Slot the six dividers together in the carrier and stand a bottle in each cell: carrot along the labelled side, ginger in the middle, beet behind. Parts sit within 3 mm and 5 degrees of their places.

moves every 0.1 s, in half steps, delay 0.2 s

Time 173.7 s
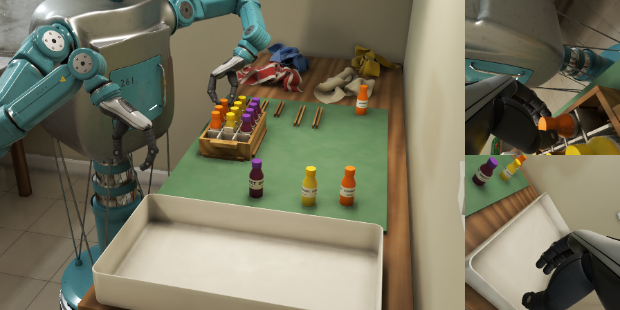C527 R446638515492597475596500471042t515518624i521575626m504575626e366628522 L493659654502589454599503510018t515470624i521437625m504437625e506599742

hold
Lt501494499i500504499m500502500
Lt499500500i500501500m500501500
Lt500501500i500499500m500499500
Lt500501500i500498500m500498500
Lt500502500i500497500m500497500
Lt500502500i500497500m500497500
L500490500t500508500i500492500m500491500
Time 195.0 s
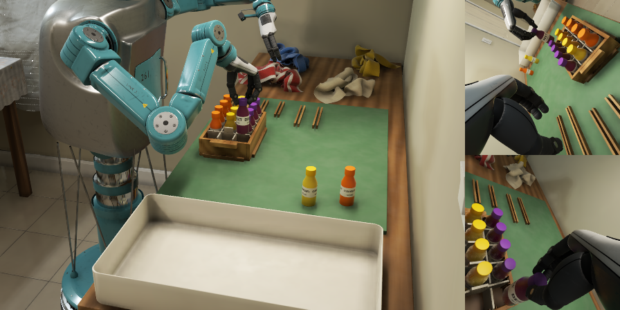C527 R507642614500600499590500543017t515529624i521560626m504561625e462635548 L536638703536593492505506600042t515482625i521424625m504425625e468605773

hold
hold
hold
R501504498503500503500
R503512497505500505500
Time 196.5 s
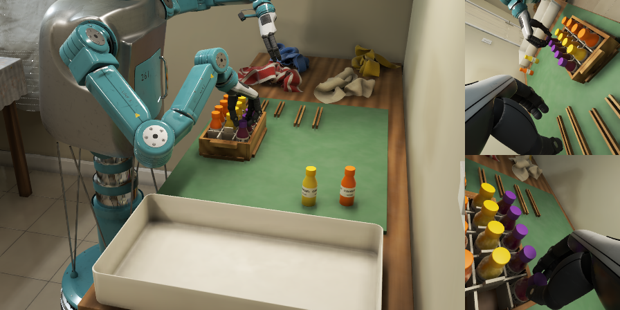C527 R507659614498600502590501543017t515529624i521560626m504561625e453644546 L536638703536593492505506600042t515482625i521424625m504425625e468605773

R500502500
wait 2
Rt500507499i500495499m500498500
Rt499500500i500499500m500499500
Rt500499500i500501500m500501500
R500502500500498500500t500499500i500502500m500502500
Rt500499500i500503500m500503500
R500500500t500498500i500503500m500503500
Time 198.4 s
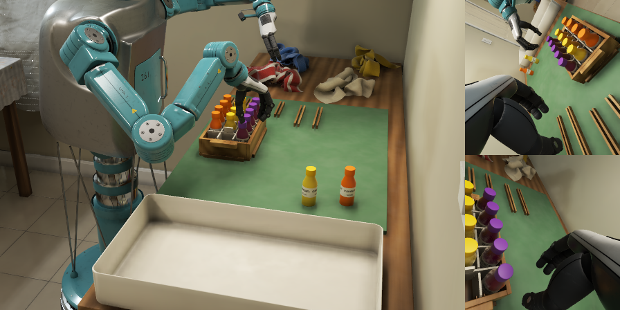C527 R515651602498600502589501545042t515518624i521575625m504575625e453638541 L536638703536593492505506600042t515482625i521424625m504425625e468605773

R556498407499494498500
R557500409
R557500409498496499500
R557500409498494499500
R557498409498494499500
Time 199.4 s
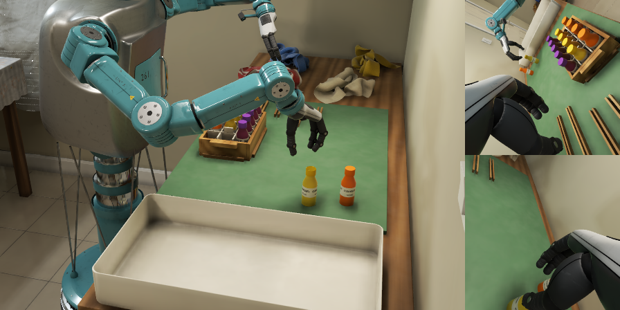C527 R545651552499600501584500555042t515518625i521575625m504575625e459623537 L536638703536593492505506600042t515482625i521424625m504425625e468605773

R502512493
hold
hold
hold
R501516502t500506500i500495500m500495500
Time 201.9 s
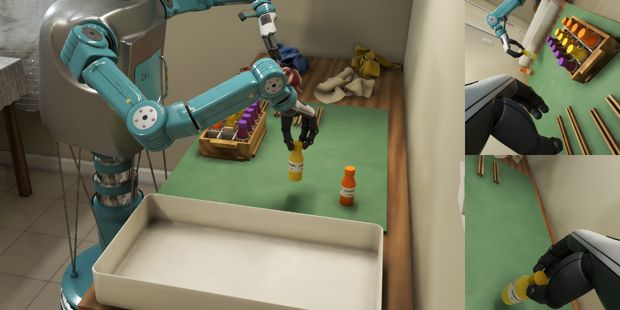C527 R536648563500600499584500554017t515530624i521562625m504563625e453628534 L536638703536593492505506600042t515482625i521424625m504425625e468605773

R437468583e492502494
R437468583
R437468583
R437468583501500502500
R439466582
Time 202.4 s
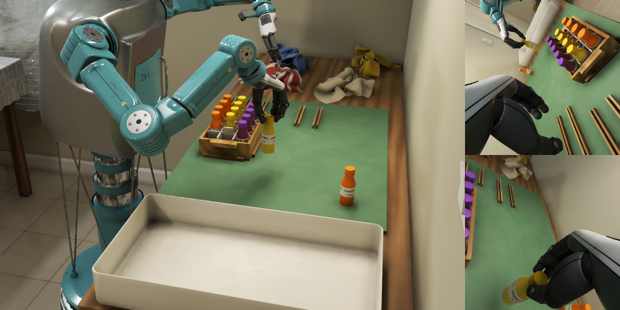C527 R521640583501600500584499555017t515530624i521563625m504563625e451629533 L536638703536593492505506600042t515482625i521424625m504425625e468605773

R439468582
R439468582
R440472580
R444480577e538470525
R454498562e527474516
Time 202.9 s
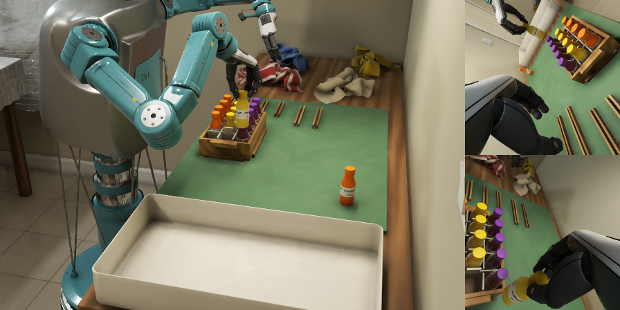C527 R505632605501600500584500554017t515530624i521563625m504563625e458627538 L536638703536593492505506600042t515482625i521424625m504425625e468605773

R466516544
R481538523
R494552508
R498546501
R500532500
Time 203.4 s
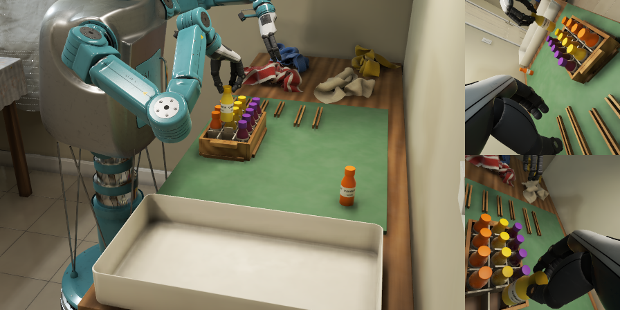C527 R495637617500600500584500555017t515530624i521563625m504563625e462627543 L536638703536593492505506600042t515482625i521424625m504425625e468605773

R500516500
hold
hold
hold
R499502498502500499500
R499508498503500497500
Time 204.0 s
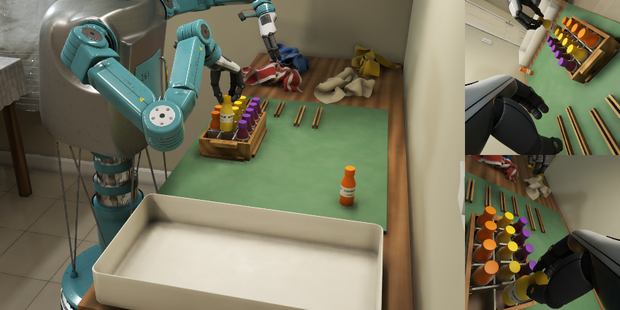C527 R495641617500600500584500555017t515530624i521563625m504563625e460630542 L536638703536593492505506600042t515482625i521424625m504425625e468605773

R499520498503500497500
R499532498
R500550500
R500562500
R500558500
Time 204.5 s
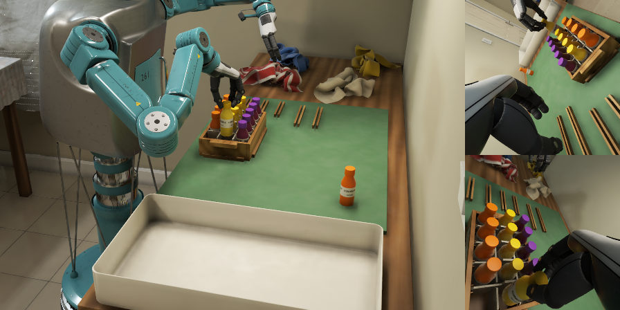C527 R495647616502600502584498555017t515530624i521563625m504563625e457633541 L536638703536593492505506600042t515482625i521424625m504425625e468605773

R500546500
R500530500
R500516500
hold
R500502500
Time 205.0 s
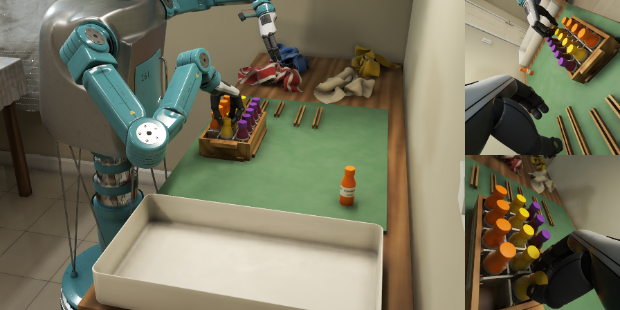C527 R495659616502600502584498555017t515530624i521563625m504563625e450640540 L536638703536593492505506600042t515482625i521424625m504425625e468605773

hold
Rt501512497i499491497
hold
Rt501506499i500496499m500497499
Rt500501500i501500500m500500501
Rt500499500i500501500m500501500
Rt500499500i500502500m500502500
Rt500498500i500502500m500503500
Rt500498500i500503500m500503500
R500494500t500492500i500509500m500508500
R500484500t500491500i500510500m500509500
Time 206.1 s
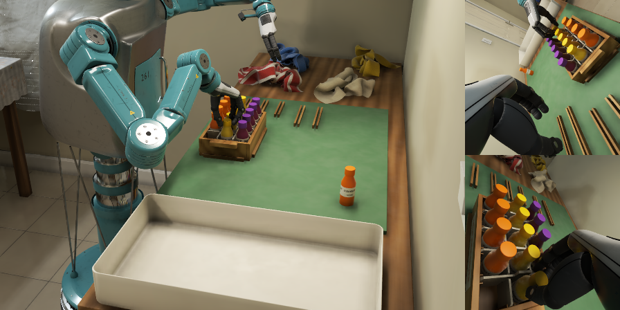C527 R495659616502600502584498555022t515528625i522565625m503566626e450640540 L536638703536593492505506600042t515482625i521424625m504425625e468605773

R503472497500498500500m501507500
R509462494
R524464479498500499500
R544476462495500497500
R562490445490500494500
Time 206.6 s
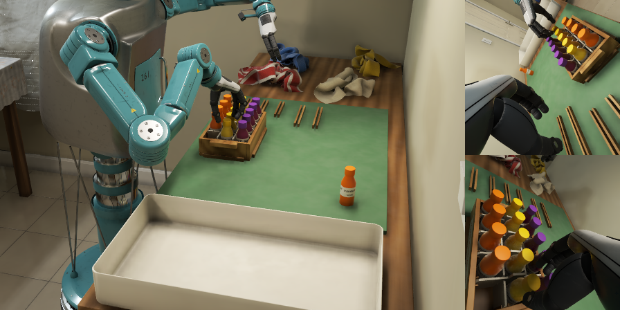C527 R496654616502600502583498555041t515519625i522575625m504575626e452638539 L536638703536593492505506600042t515482625i521424625m504425625e468605773

R574496435488500493500
R579498430485502491500
R581500429485502489500
R581500429485500489500
R581500429483500490500
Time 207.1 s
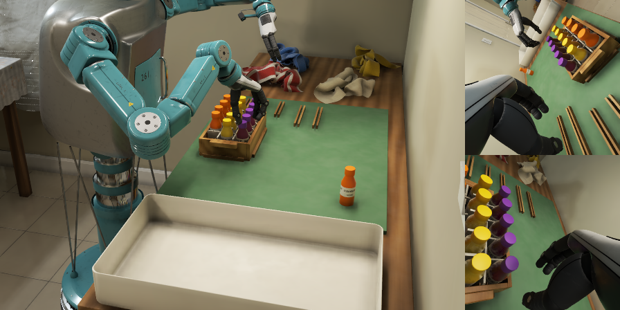C527 R512651601506600493583499555041t515519625i522575625m504575626e453631535 L536638703536593492505506600042t515482625i521424625m504425625e468605773

R581500429482500488500
R581500429484500488500
R581500429485500489500
R579500430483502490500
R579500432483502490500
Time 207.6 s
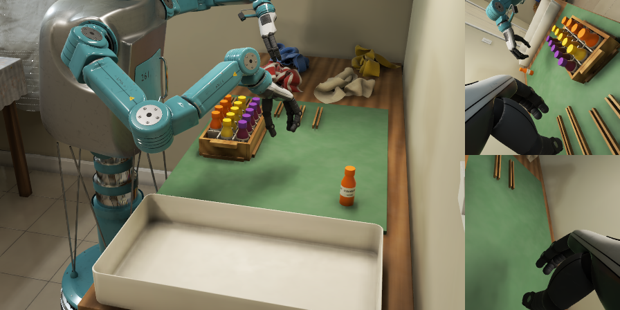C527 R534651582515597479583499555041t515519625i522575625m504575626e455627535 L536638703536593492505506600042t515482625i521424625m504425625e468605773

R581500431483500490500
R581500431485500489500
R579502430485500489500
R574504435487500491500
R566506444490500492500
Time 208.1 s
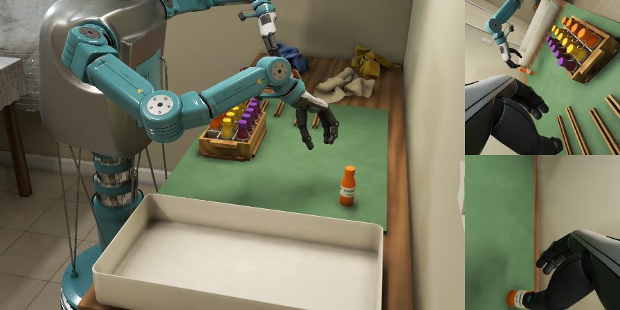C527 R556650562522591465584500555041t515519625i522575625m504575626e462622539 L536638703536593492505506600042t515482625i521424625m504425625e468605773

R548512461
R526518479497500497500
R511516493
hold
hold
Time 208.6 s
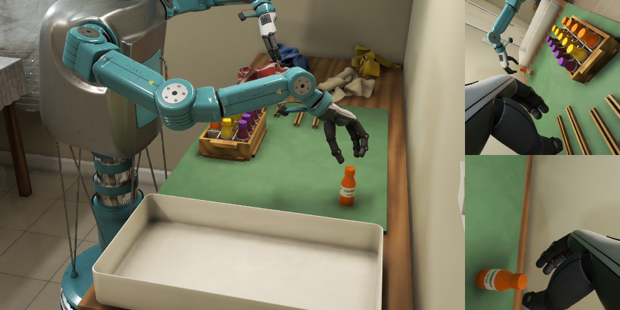C527 R570653549527587459584500555041t515519625i522575625m504575626e468619546 L536638703536593492505506600042t515482625i521424625m504425625e468605773

hold
R500518500499500498500t500507500i499495500m500495500
R501534502
R501540502i500495500m500495500e497510503
R502532501t500505500i500495500m500495500e499506502
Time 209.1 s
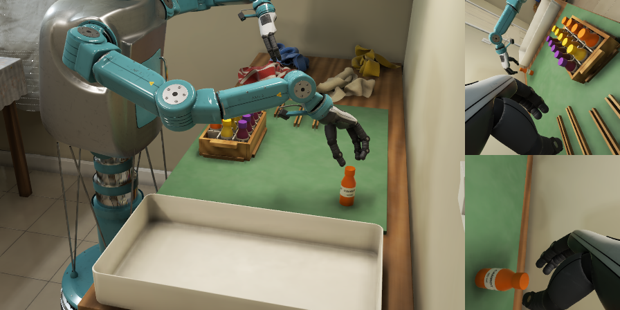C527 R571655549528587458584500555039t515520625i521574625m504574626e468620546 L536638703536593492505506600042t515482625i521424625m504425625e468605773

R500518500t500505500i500495500m500495500
Ri500495500m500495500
R500500500t500505500i500495500m500494500
Rt500502500i500495500m500494500
Rt500500499i500497500m500500499
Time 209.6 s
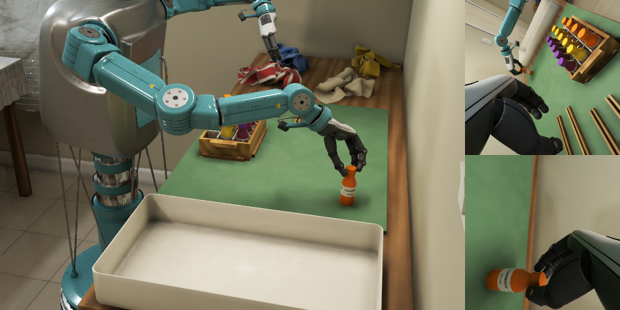C527 R571662549528587458584500555022t515529625i521565626m504565626e468622547 L536638703536593492505506600042t515482625i521424625m504425625e468605773

Rt500507498i500497499m500499499
Rt501513496i500495498m500498498
Rt501516495i500493497m500495498
R498490501t501514496i499492497
R493478506500498500500
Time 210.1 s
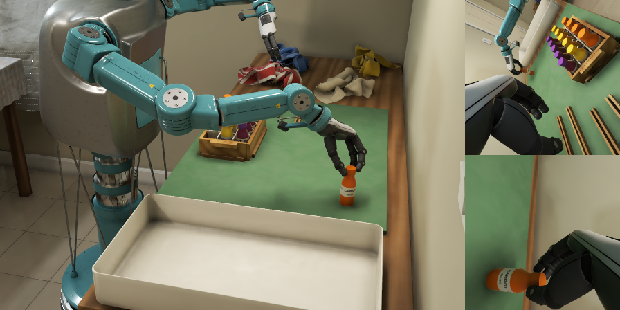C527 R571662549528587458584500555019t515529624i521563626m504564625e468622547 L536638703536593492505506600042t515482625i521424625m504425625e468605773

R474466521500492500500
R452464537500484500500
R432466549500474500500
R423470555500466500500
R422474558501460502500
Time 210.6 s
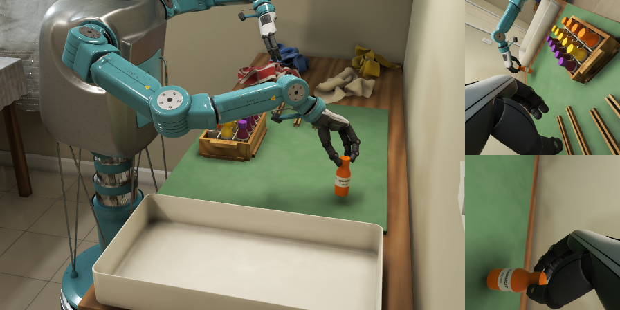C527 R564655555531586460579500561018t515530624i521564625m504564625e461623539 L536638703536593492505507600042t515482625i521424625m504425625e468605773

R426476557501460502500
R427476554501460502500
R427474554501460502500
R427474554501458502500
R427476554501458502500e474488478
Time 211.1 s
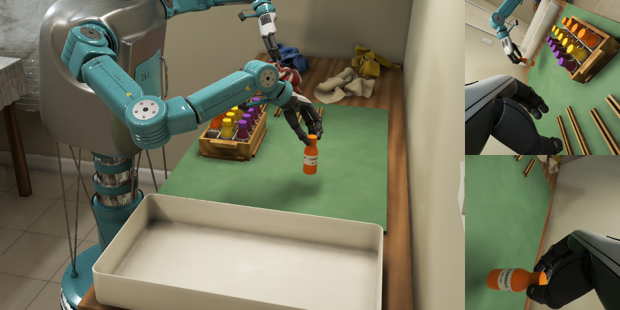C527 R547649569542586472556500583018t515530624i521564625m504564625e453623531 L536638703536593492505507600042t515482625i521424625m504425625e468605773

R427476554501460502500
R427474554500460500500
R428476556500458500500
R428476556501458502500
R429474554501460502500
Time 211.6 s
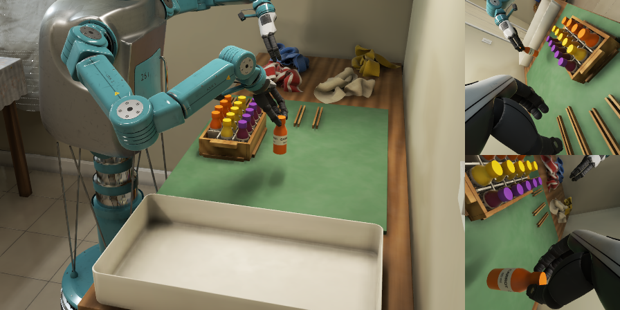C527 R528642583550586488523501597018t515530624i521564625m504564625e446621526 L536638703536593492505506600042t515482625i521424625m504425625e468605773

R429474554501460502500
R430474556502458501500
R430474556502458501500
R430474556501458502500
R430474556500460500500t500512497
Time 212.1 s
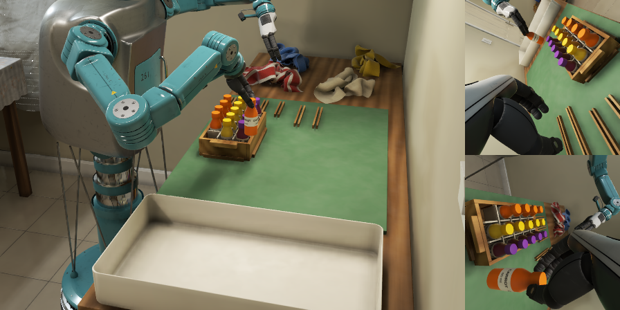C527 R509636598550586506486501599018t515530624i521564625m504564625e446620525 L536638703536593492505506600042t515482625i521424625m504425625e468605773

R426478558500462500500
R426488557501464502500e524496514
R438508549501474502500
R456530536500484500500
R476552519500490500500
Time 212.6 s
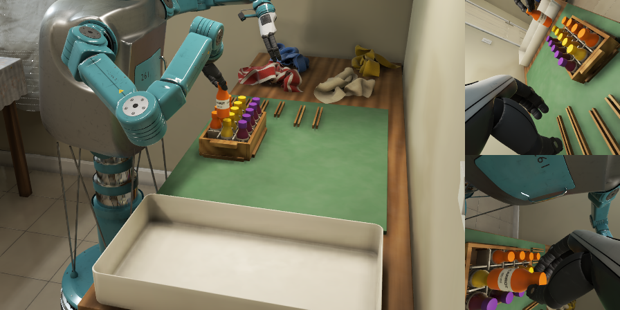C527 R488630615544586524451501587018t515530624i521563625m504564625e452620529 L536638703536593492505506600042t515482625i521424625m504425625e468605773

R491564506
R500556500
R500536500
R499516498
R500506500
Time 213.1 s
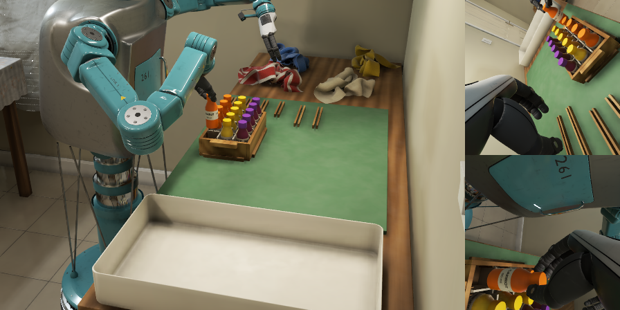C527 R484644619543586527445501584018t515530624i521563625m504564625e448627530 L536638703536593492505506600042t515482625i521424625m504425625e468605773

hold
R500500500
hold
R499500498501500502500
R501504496503500505500
R501512496503500505500
